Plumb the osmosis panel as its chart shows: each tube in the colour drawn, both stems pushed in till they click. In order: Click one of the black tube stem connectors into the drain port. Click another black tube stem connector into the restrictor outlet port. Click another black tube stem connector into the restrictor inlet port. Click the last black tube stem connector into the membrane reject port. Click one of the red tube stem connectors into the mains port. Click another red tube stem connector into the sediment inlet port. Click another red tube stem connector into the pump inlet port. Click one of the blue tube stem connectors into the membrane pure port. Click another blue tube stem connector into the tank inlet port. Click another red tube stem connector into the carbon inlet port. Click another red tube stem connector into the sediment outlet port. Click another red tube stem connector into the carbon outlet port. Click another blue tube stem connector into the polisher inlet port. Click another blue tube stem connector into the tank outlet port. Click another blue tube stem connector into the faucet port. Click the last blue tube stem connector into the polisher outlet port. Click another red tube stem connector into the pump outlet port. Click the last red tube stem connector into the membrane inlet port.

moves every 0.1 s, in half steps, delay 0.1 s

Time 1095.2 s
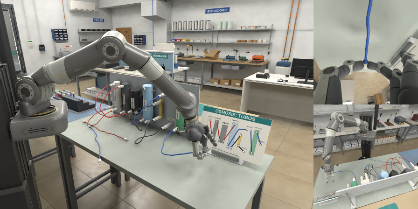C518 R555640481535594497543487589006t500483657i530601674m500513660r470598675e457512465

R453420560516464496500i500496502e454452429
R452424562517462499500
R451426564517460499500
R448430567518460501500
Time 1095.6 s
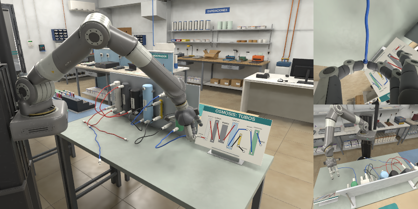C518 R544622494537591517517476596006t500483658i530595676m500512660r470597676e446500452

R448432572517460503500
R444440574515458502500
R441446576515458502500
R440452578514458504500
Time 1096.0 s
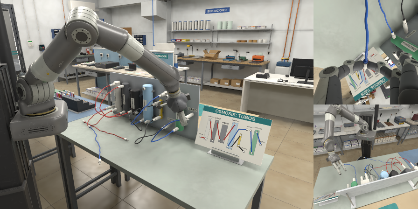C518 R532608510528589536487466593006t500483658i530595676m500513660r470597676e439497440

R439460583511458504500
R439470587509458505500
R440478590509460505500
R440486593509462505500
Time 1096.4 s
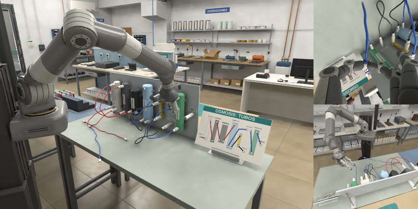C518 R518599528513586549460459582006t500483658i530595676m500513660r470597676e440500436

R447492594506464506500
R456500602506468506500
R472504606506470506500
R492506600506474506500t500520486m500468475r500499500
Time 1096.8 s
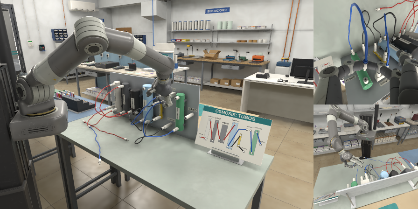C518 R506597550496584554441454566006t500483658i530595676m500513660r470597676e447506443

R512506586504480505500t500517489i500496502m500472480r500497501
R520506561503490502500t500514491i500493503m500476484r500494502
R520502537t500511494i500494502m500481489r500494502
R511500516t500510494i500498500m500483490
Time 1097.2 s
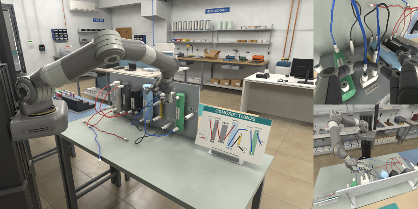C518 R507598569484582555434450555006t500483658i530591678m500512660r470594677e457515457

Ri500503499r500500499
Ri500505498r500502499
Rr500503499
R500498500
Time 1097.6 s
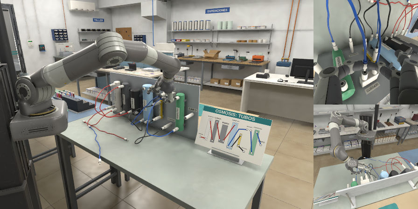C518 R508598571485582556434450555007t500483658i530591678m500512660r470591677e458516459

R503498507497498501500
R507498511496496502500
R508500514i500501499r500501500
R508500510
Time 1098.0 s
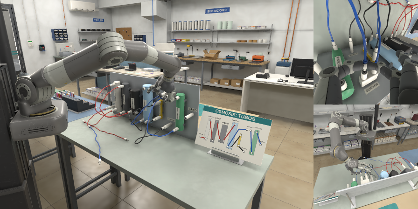C518 R509598572483582554433450555007t500483658i530593677m500512660r470593677e459517461

R509500505
R506500506
R505500508
R505500508
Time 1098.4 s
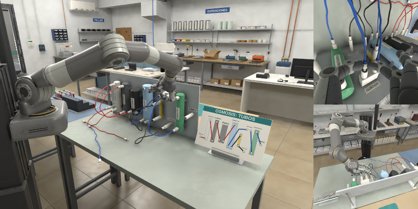C518 R511598574483582554433450555007t500483658i530594676m500512660r470594677e460518464

R506500506t500512493i500501500m500481488
R508498510t500514492m500478486
R509498512t500516490m500475483
R509500512t500518489m500472480
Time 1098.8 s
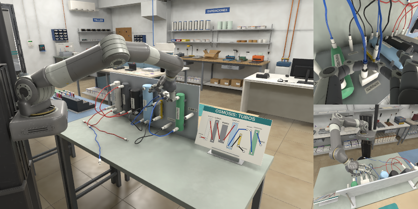C518 R511598575483582554433450555007t500483658i530595676m500512660r470594677e460519465

Rt500520487m500469477
Rt500522485m500466473
hold
hold
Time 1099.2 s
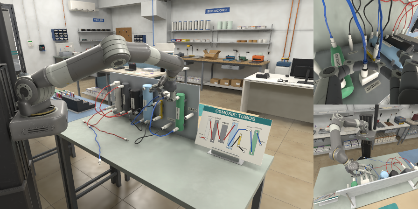C518 R512598575483582554433450555006t500483658i530595676m500512660r470594677e460519466

R507498511
R510498515e506512513
R514498520
R515498523
R516498521
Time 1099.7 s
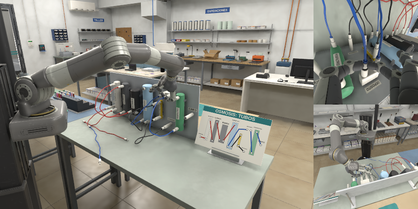C518 R512598576482582554434450555006t500483658i530595676m500512660r470594677e461521467

R513498517
hold
hold
R508498510
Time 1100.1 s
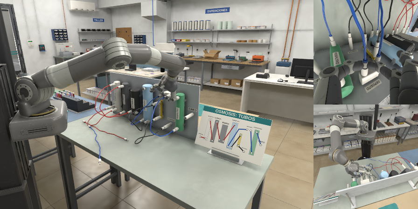C518 R513598577482582554433450555006t500483658i530595676m500512660r470594677e461521469

R506498506
R504498505
R502498501
R500498500
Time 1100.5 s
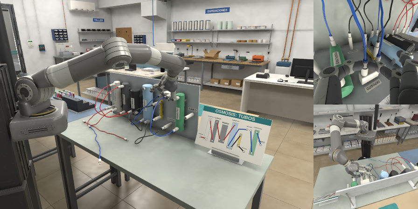C518 R513598577483582554433450555006t500483658i530595676m500512660r470594677e461521468

R498498496
hold
hold
R498498499t500517489m500473481
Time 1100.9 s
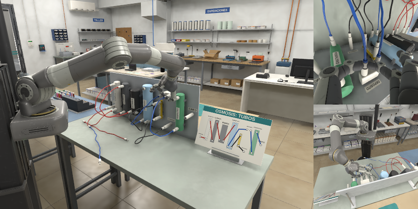C518 R513598577483582554433450555006t500483658i530595676m500512660r470594677e461520467

R500498500t500506497m500490495
Rt500499500m500501500
R499498497t500498500m500502500
R491492480498502499500t500497500m500503500
R480482460498508499500t500496500m500503500
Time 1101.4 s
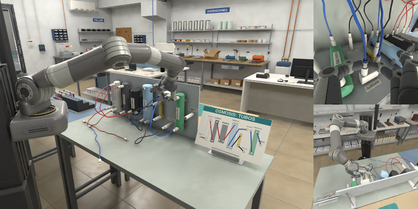C518 R513598576483582554433450555010t500481658i530595676m500514661r470594677e461520467

R465468437498524496500t500494499i500514493m500508499r500515492
R454464424496538495500t500496500i500520489r500517491
R449468425496546495500t500498500i500520488m500505500r500517490
R449476433497550498500i500516489m500501500r500516489
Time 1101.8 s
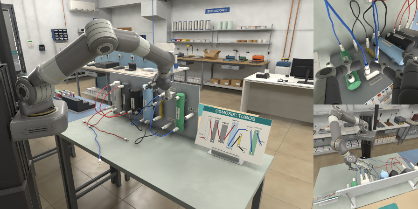C518 R506592562498584554445454570022t500476658i530610668m500521660r470608670e451506454

R451482441496552500500i500511491r500513490
R453488446496552500500i500507494r500510492e400408504
R451492453497552498500e404420517
R451496457496552500500i500502498r500504496e404424536
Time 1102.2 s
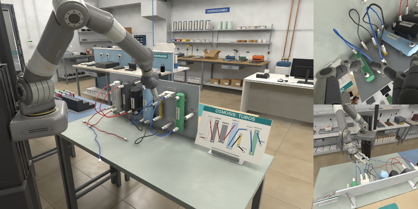C518 R495588549520585548477456587023t500476658i530623658m500522660r470622660e429484449

R449502460496552500500r500502498e402428558
R449506465496552500500e401436576
R450510470495550501500r500503497e406450588
R454512475495546501500e415464589
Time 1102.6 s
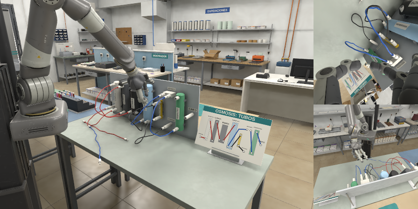C518 R485589540537586534512459590023t500476658i530624657m500522660r470622659e407468461

R457514479495542501500e430478575
R460514481495538501500e452486553
R462516482495538501500e470494535
R459522483495540504500
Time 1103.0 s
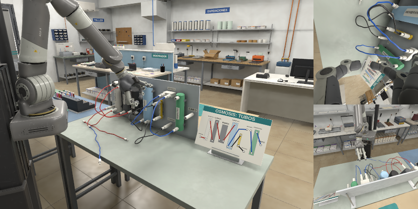C518 R475592535545588518540462583023t500476658i530624657m500522660r470622659e391462477

R454528484495544504500
R446532484493546503500
R439540485492550505500
R433550483493552508500
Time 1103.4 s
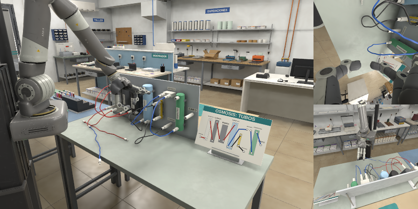C518 R464598531546589499567466567023t500476658i530624657m500522660r470622659e390462481

R427560482491550511500
R423566480492546514500
R423570480492538514500
R423574480494530515500
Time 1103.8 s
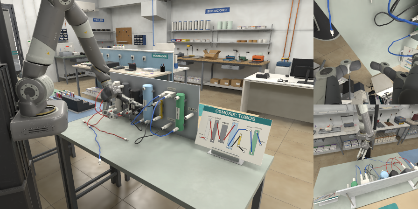C518 R448612527534592479589476539023t500476658i530624657m500522660r470622659e404466487

R426576479495524516500e578542533
R431580480497520517500
R432584481498516515500
R438588484498510515500
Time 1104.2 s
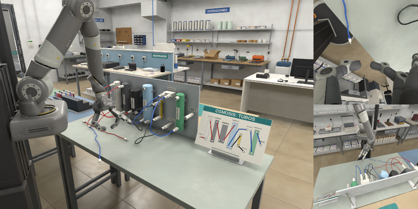C518 R432629522519594471596487523023t500476658i530624657m500522660r470622659e421475495

R444590485498506511500
R454592487499504509500e563580558
R466590491501498505500e554582558
R478578494e537574555
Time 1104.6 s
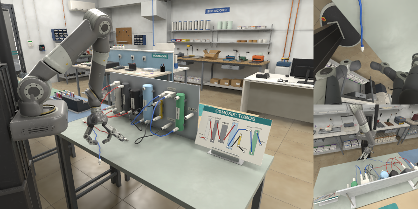C518 R420650519511594469598495519023t500476658i530624657m500522660r470622659e436492508

R488556497e523554539
R495532497500498500500e513534522
R499514497
hold
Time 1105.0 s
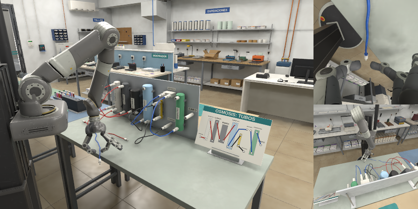C518 R418661518511594469598496521023t500476658i530624657m500522660r470622659e442504517

hold
R506512494510496492500
R510528487518490485500e495516527
R505536487520488486500e504532528
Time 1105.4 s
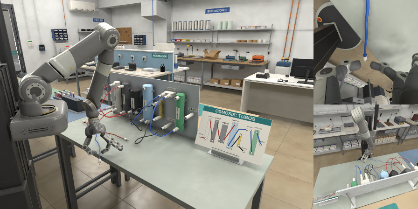C518 R419663517516595474597490523023t500476658i530624657m500522660r470622659e442505518

R505538491517490487500e517550522
R503536495516492489500e524554514
R500526496
R498514496504498498500
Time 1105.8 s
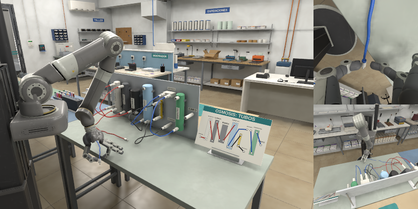C518 R420671516525596486594480528023t500476658i530624657m500522660r470622659e445515523

hold
hold
hold
R502504497m500501501
R503506495
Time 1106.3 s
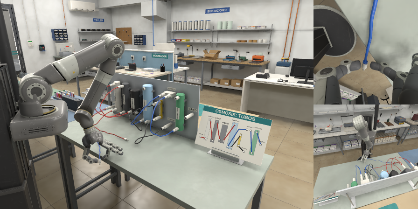C518 R420672515526596488594478528022t500476658i530624657m500521660r470622659e446517524

hold
hold
Rm500502502
hold
Rt500504500m500498502r500503498
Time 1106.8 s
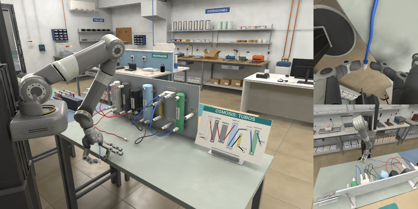C518 R420672515526596488593478528022t500476658i530624657m500521659r470622659e446518523

Rt500505500m500496501
Rt500505500
Rt500504500m500495500
R500502500t500504500m500496500
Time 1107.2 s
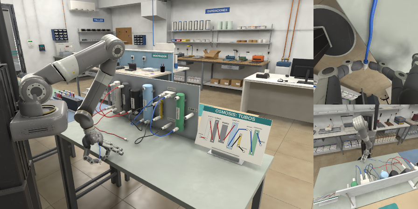C518 R420673515526596488593478528013t500480658i530624657m500517660r470624657e446518523

Rm500496501
Rt500503497i500497502m500494496r500497502
Rt500508494i500494505m500486491r500493506
Rt500512492i500492506m500480487r500492506
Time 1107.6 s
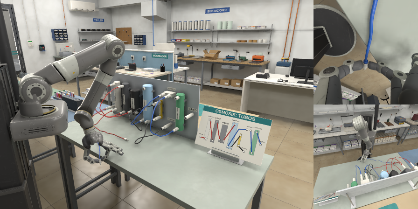C518 R420673515526596488594478528009t500482658i530623658m500514659r470623658e447518523

Rt500508495i500492506m500486493r500492506
Rt500506497i500492506m500490496r500492506
Rt500505497i500492505m500492497r500492505
Ri500492505r500492505
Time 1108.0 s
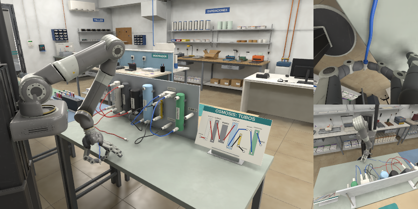C518 R420673515526596487594479528008t500482657i530613665m500513659r470613666e447518523

R503498499499500502500t500507496i500492505m500490495r500492505
R516482500492494505500t500510495i500493504m500484492r500493504
R533466503483488509500t500513493i500493504m500480489r500493504
R555458505482482510500t500515491i500494504m500477486r500493504
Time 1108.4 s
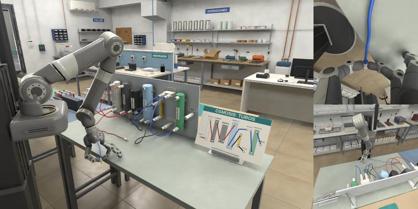C518 R422670515524596484593482532007t500482657i530605670m500513659r470604671e445515523

R572454503482478510500t500518489i500495503m500474482r500494503e431416506
R588452497486474508500t500520487i500494503m500471479r500494503e429426509
R596454494491472504500t500521486i500493503m500469477
R600460480493472500500
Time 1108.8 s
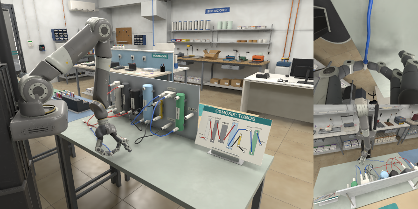C518 R439660515522595478586492550007t500483658i530598674m500513659r470596675e432497522

R601462467496470500500t500522485m500467476e499468451
R599464459498466499500i500499501
R595464454499462497500
R593464453501456498500
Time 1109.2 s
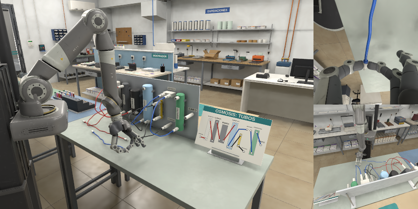C518 R461652507527595481572494569007t500483658i530595676m500513659r470595676e431489513

R597466455501454498500
R601470460500452500500
R603472468500452500500
R606476479501452498500
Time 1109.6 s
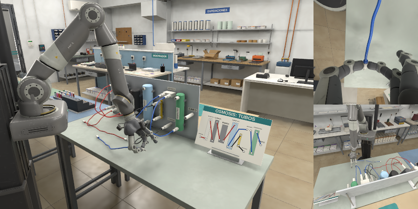C518 R483645498531595492542493590007t500483658i530595676m500513660r470595676e432485500

R608478487501452498500
R610480495501450498500
R609482504501450498500
R604482517501450498500
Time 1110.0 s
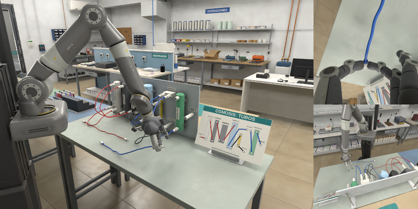C518 R507640496532595505505493600007t500483658i530595676m500513660r470595676e437487491

R593482532503448499500
R574478551503446499500
R556472570501448498500
R536470589501452498500
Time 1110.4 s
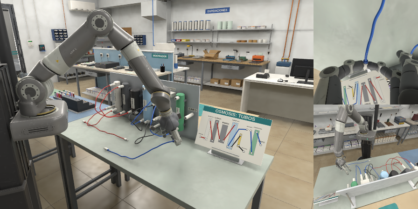C518 R525636505527595518465492593007t500483658i530595676m500513660r470595676e444493487

R519472602503456499500e504514537
R517474605502462501500e503516546
R520476607502468501500
R522478599500472500500
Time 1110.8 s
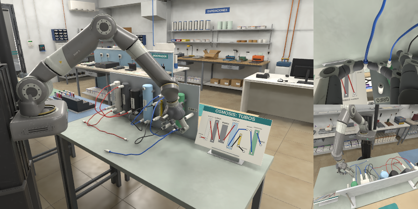C518 R531629528520594526437491577007t500483658i530595676m500513660r470595676e445497495

R522480592501474498500t500519487i500497501m500471480r500497502
R522486573503480499500t500516490i500492503m500476485r500492503
R518492548502488501500t500513493m500481489r500492503
R513496522t500512493i500498501m500482490r500497501
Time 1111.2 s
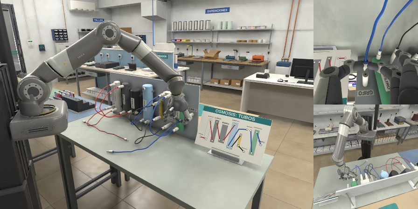C518 R535626546514594530425491565007t500483658i530590678m500513660r470590678e447503503

Rt500511494i500503499m500484491r500503499
R500500500501500498500i500505498r500505498
hold
Ri500503499r500503499
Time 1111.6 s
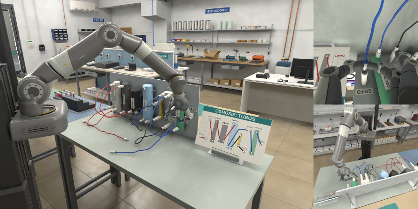C518 R536626548514594530424491564007t500483658i530591677m500513660r470591677e448505504

R502500501500498500500
R506500506504496498500
R510502511505496496500
R510500511
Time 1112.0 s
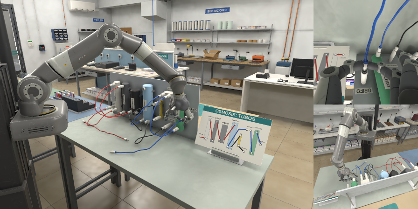C518 R537626548515594532423491563007t500483658i530594677m500513660r470594677e449505503

R507500509
R505500508
R504500505
R506500506
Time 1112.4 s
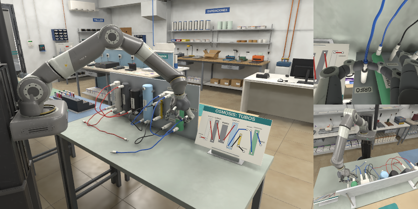C518 R539626550515593533422491562007t500483658i530594677m500513660r470594677e449506504

R505500508
R507500509t500511493m500483490r500501500
R508498510t500513492i500501500m500480488
R507498511t500515490m500477485
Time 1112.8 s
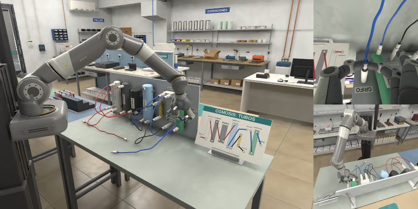C518 R539626551515593532422491562007t500483658i530594677m500513660r470595677e450508504

R507498511t500517489m500474483
Rt500519487m500471479
Rt500521486m500468477
Rt500522485m500467475
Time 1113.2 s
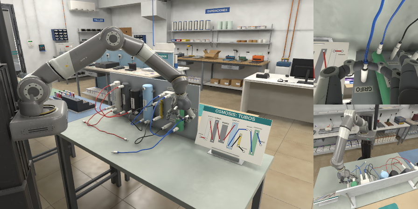C518 R540626552515593532422491562007t500483658i530595677m500513660r470595677e450508505

hold
R505498508
R507498511
R509498517
R513498522e505512503
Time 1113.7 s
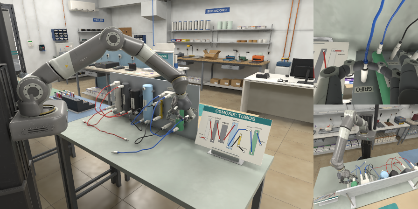C518 R540626552515593532422491562007t500483658i530595677m500513660r470595677e450509505

R515496523
R514496524
hold
R509496520
